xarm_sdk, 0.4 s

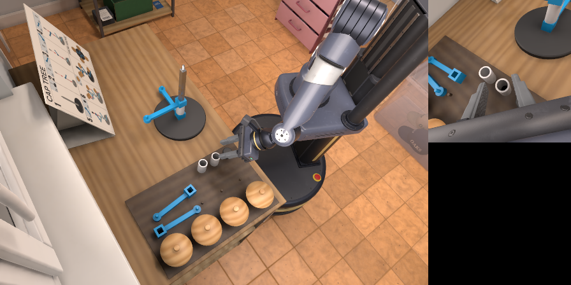R 459 211 114, 67 -22 -71, -30 -95 1, 42. Base. Camera 707 644 1005, -21 -45 -87, -97 20 13
arm.set_servo_cartesian([459.1, 211.1, 114.3, 179.1, -45.0, -16.9])
arm.set_gripper_position(322)
base.move(0.0, 0.0, 0.0)

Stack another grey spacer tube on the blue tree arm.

arm.set_servo_cartesian([468.8, 209.6, 84.6, 179.9, -44.7, -17.0])
base.move(0.0, 0.1, 0.0)
